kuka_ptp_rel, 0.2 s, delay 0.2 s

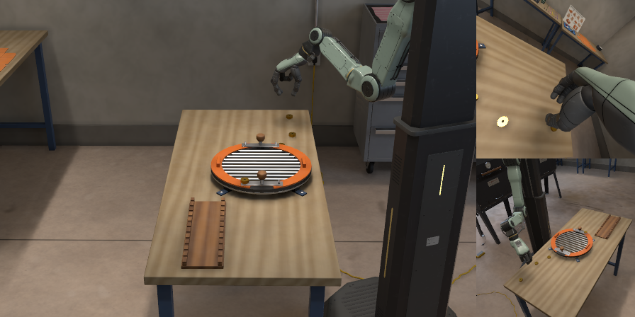R joints -14 13 100 22 -83 -35, 585 220 157, -1 0 -100, 62 79 0, 37, tips 20 28 148, 30 84 150, 8 84 150, -13 48 80. Torso joints 803. Base. Camera -1755 1201 1140, 85 -28 -45, -32 -95 0

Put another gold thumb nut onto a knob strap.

PTP_REL {A1 1.88, A2 1.75, A3 -7.96, A4 0.47, A5 5.94, A6 -1.87}
GRIP(37.7)
